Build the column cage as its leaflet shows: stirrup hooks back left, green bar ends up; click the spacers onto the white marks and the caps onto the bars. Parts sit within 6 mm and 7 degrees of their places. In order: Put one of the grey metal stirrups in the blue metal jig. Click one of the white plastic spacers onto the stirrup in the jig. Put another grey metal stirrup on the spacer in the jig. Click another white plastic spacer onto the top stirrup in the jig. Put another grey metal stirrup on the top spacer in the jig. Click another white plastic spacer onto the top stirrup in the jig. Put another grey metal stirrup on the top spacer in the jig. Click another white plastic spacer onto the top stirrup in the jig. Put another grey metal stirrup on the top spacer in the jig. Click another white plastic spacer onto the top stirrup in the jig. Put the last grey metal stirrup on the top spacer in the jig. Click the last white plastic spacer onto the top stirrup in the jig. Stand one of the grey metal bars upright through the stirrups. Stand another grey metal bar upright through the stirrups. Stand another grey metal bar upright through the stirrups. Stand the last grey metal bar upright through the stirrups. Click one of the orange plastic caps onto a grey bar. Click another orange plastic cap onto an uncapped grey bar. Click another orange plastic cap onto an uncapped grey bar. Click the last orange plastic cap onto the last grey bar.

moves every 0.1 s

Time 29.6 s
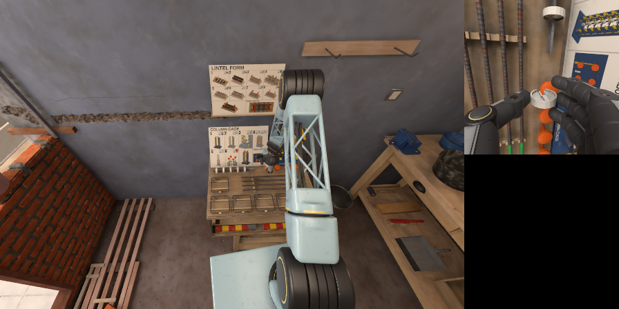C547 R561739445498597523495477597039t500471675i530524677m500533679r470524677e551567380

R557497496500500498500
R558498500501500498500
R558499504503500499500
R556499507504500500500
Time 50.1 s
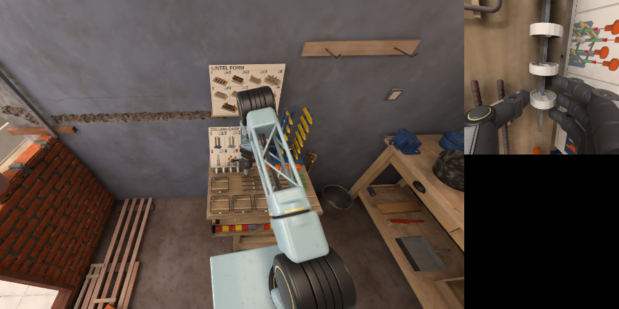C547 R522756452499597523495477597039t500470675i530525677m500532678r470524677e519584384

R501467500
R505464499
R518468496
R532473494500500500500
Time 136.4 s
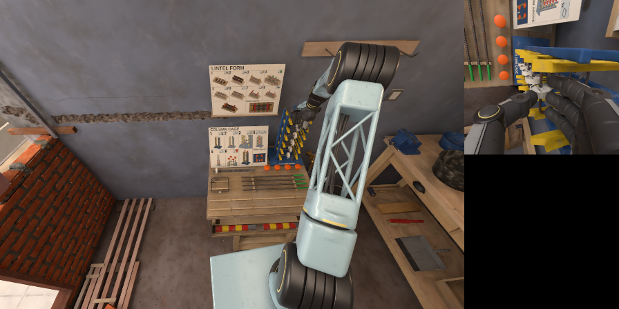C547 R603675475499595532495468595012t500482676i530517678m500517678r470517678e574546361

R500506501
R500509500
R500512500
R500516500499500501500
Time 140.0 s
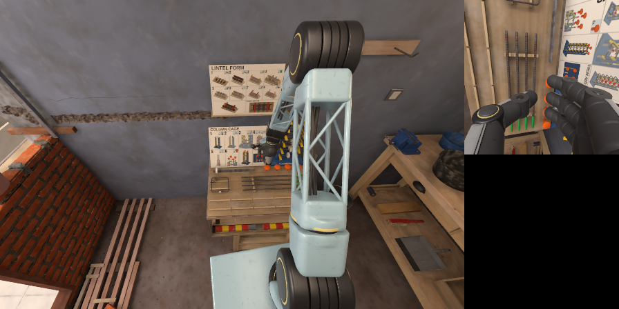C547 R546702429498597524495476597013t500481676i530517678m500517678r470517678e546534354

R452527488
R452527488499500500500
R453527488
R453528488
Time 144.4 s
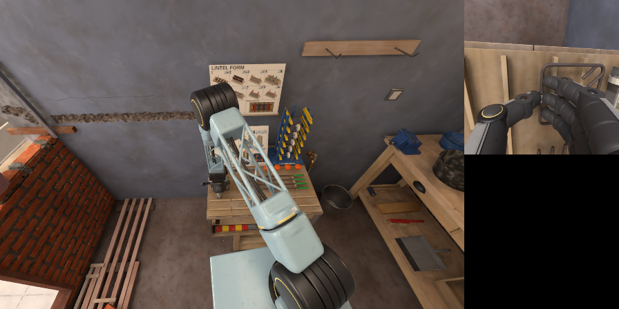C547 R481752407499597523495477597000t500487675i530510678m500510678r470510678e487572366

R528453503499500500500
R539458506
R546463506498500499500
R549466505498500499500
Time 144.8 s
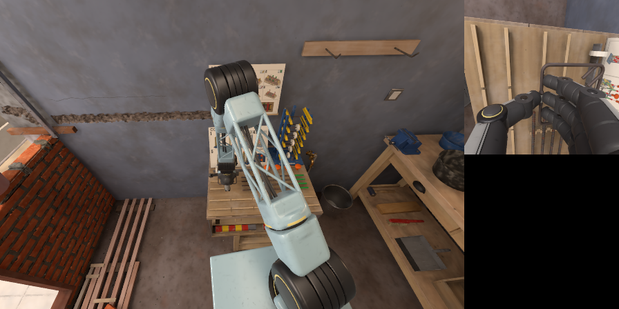C547 R492736409499598522495478597000t500487675i530510678m500510678r470510678e500556362

R549467506498500499500
R549468507498500500500
R550468507497500500500
R550467506
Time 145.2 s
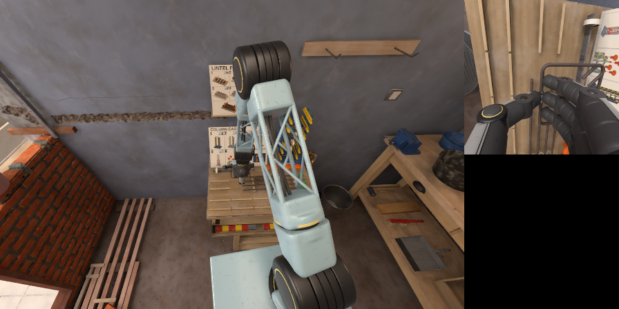C547 R515721411500598519495481598000t500487675i530510678m500510678r470510678e518544360

R550467506498501499500
R549467506e529478484
R549467506499500499500e529479483
R550467506499500500500e530480483
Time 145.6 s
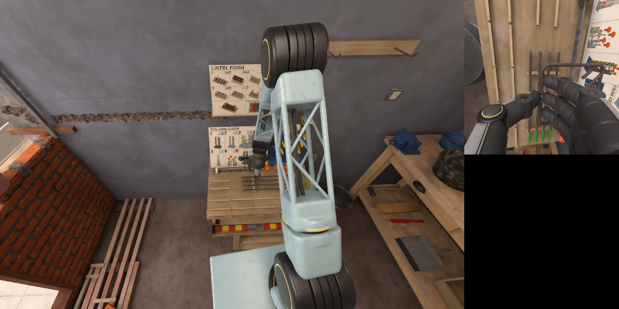C547 R536707414501599517495483598000t500487675i530510678m500510678r470510678e532534353

R550468505499500500500e530482482
R549468506
R549468506
R549467506501500500500
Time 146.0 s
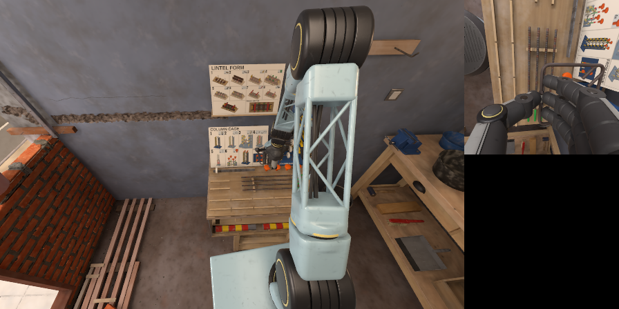C547 R553696416500599516495484599000t500487675i530510678m500510678r470510678e545527346

R549467505502500500500
R549467505502500500500
R549467505502500500500
R549468506502500500500
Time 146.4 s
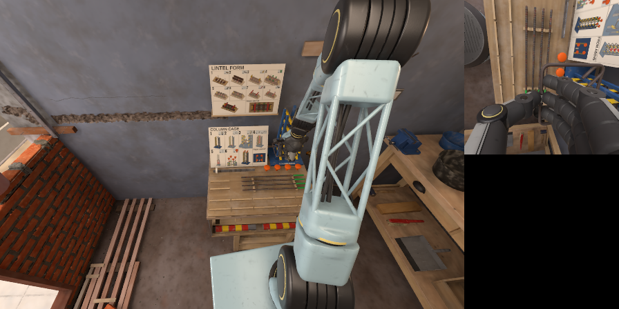C547 R576681418500598518495482598000t500487675i530510678m500510678r470510678e556522337

R549468506502500500500
R549468506502500500500
R547469509502500500500
R540474520502500501500
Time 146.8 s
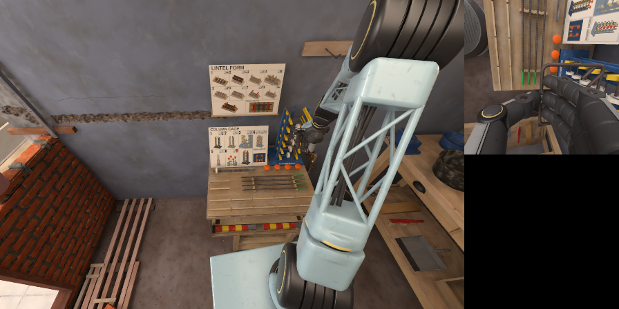C547 R596667421499598521495479598000t500487675i530510678m500510678r470510678e564519331

R530482531502500501500
R516492536
R505497534
R499500521501500499500
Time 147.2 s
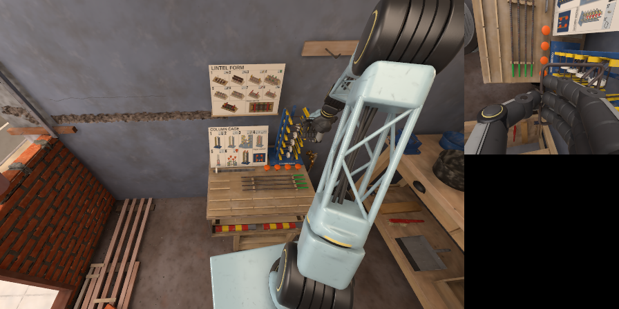C547 R604663433498598522495478597000t500487675i530510678m500510678r470510678e568523336

R500500508
hold
hold
R498500516502501500500
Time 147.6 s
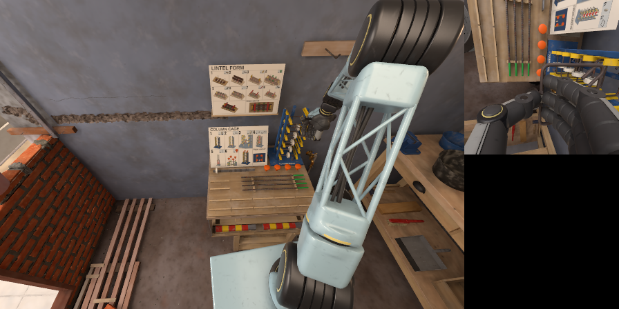C547 R605663437499597522495478597000t500487675i530510678m500510678r470510678e568524338

R497500533
R497501547501500500500
R497502551501499500500
R498501550502500500500
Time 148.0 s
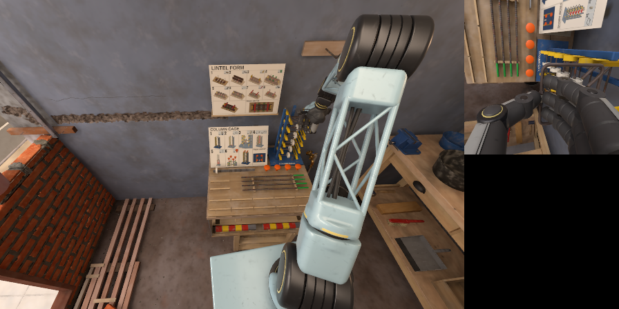C547 R604663451499597523495477597000t500487675i530510678m500510678r470510678e569532348

R498500547t500529484i500483491r500482491
R498500543
R498501537
R499501528
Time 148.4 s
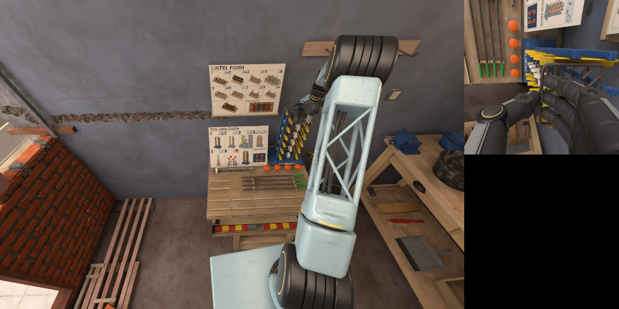C547 R603664471499597524495476597000t500487675i530510678m500510678r470510678e569542359

R499502520501500500500t500523489i500487494m500486494r500487494
R499501511t500508497i500495498m500495498r500495498
R499501505t500499500i500501500m500501500r500501500
hold
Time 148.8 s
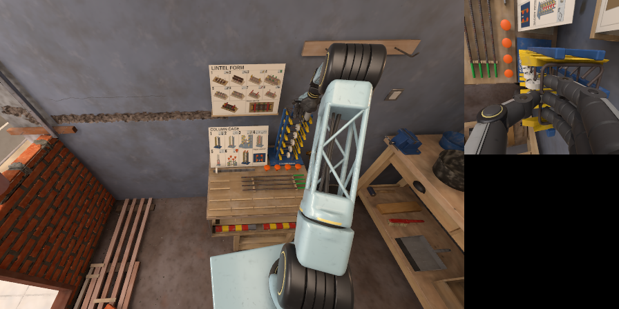C547 R602664477499597524495476597002t500486675i530511678m500511679r470511678e569546362

hold
Rt500500499i500500499m500500499r500500499
Rt500498499i500502499m500503499r500503499
Rt500496500i500504500m500504500r500504500
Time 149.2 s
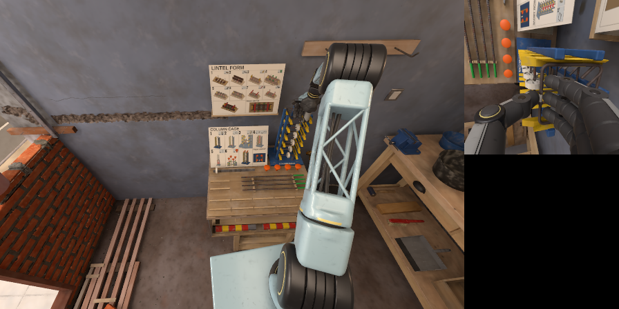C547 R602664477499597525495475597005t500484675i530513677m500513678r470512678e569546362

Rt500496500m500504500
Rt500498500i500503500m500504500r500504500
Rt500499500i500502500
hold
Rt500499500
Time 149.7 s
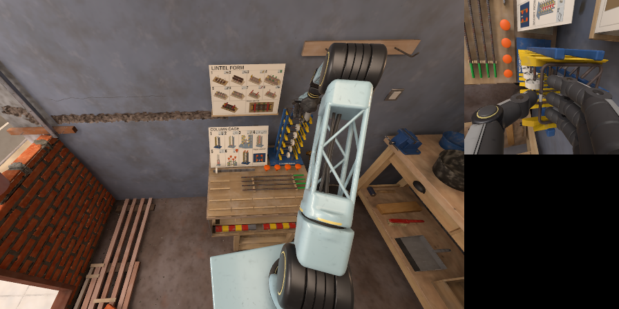C547 R602664477499597525495475597014t500480675i530517678m500518678r470518678e569546362

Rt500499501
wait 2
R500492497504500500500
R501485493508500500500t500498500i500503500m500502500r500502500
R501483483507500501500t500494500i500507500m500506500r500506500
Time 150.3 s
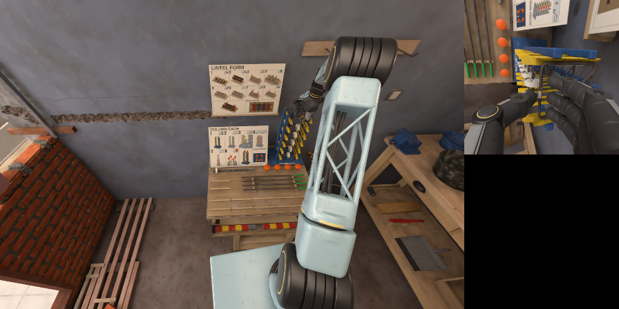C547 R602660476499595532495468595016t500479676i530518678m500519678r470519678e569542359

R502489473504500501500t500491500i500509500m500509500r500509500
R502495462500500500500t500489500i500511500m500511500r500511500
R502497452497500500500t500488500i500511500m500511500r500511500e495475473
R499499448496500500500t500489500i500511500m500510500r500510500
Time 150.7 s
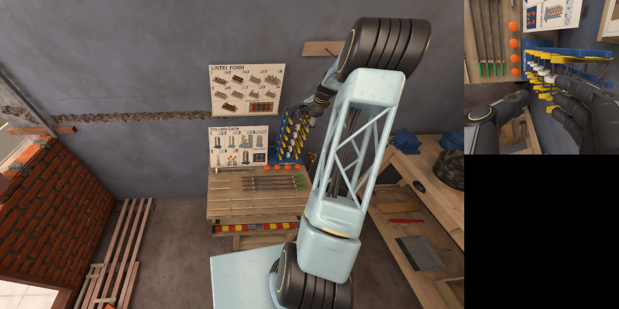C547 R603658459499595532496468595040t500468676i530531678m500531678r470531678e570532348

R493504453496500500500
R481513467496500500500
R469521481
R459527492497500500500
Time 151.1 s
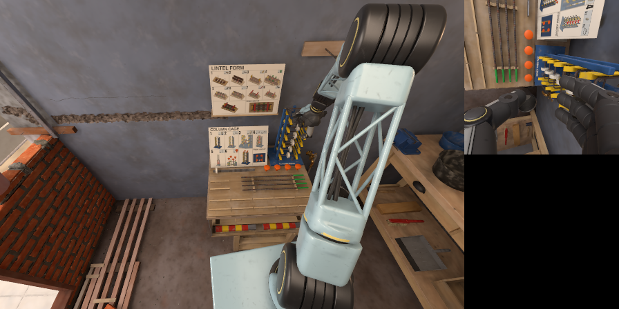C547 R596663447499596529496471596050t500462676i530536678m500536678r470536678e566526342

R455531497497500500500
R453532499497500500500
R452532499497500500500
R452531499497500500500
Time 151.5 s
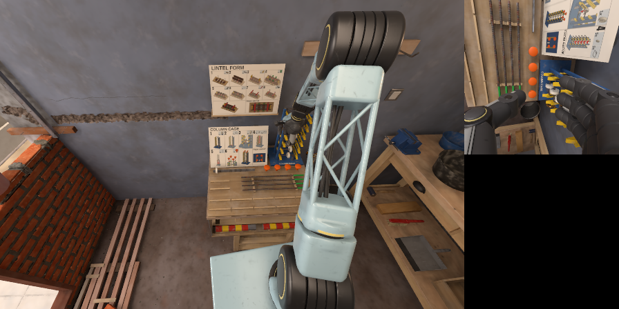C547 R575677446499597524496476597051t500462676i530536678m500536678r470536678e557529348

R453531499
R453532499498499500500
R453531499
R452531499498500500500
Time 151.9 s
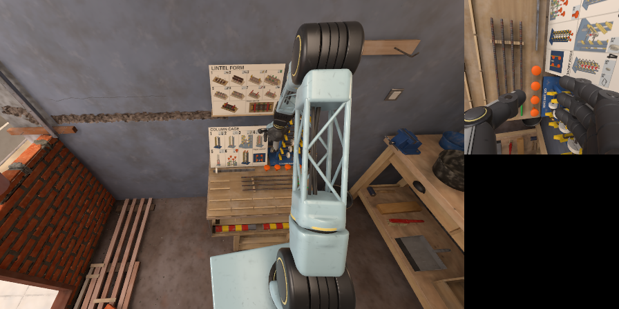C547 R555690445499598522495478598051t500462676i530536678m500536678r470536678e547535355

R452531499
R452532499
R453532498
R454531498
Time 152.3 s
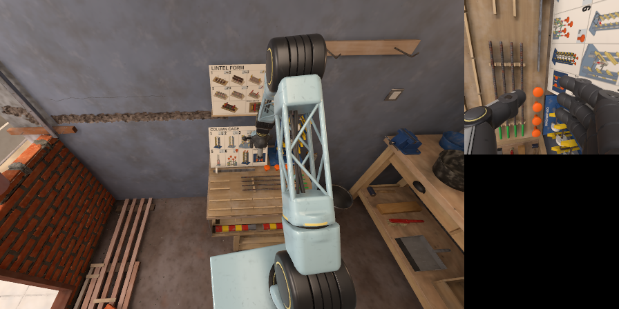C547 R536704445499598520496480598051t500462676i530536678m500536678r470536678e534542361

R453531499
R453531499
R453531499
R453531498
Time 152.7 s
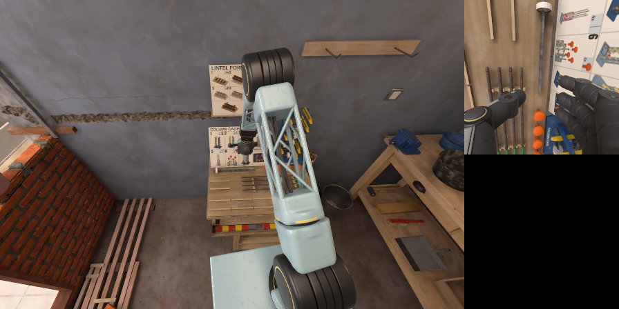C547 R516717444499598520495480598051t500462676i530536678m500536678r470536678e521551366

R453531498501500500500
R453532498502500500500
R453532498
R453531498
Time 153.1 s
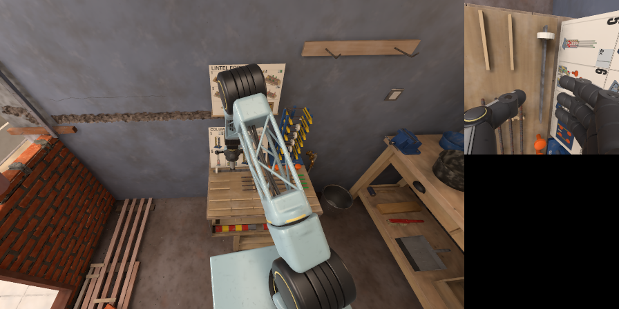C547 R497730444499598522496478598051t500462676i530536678m500536678r470536678e505562369

R453531498501500500500
R453531502
R455530506502500500500
R462525510
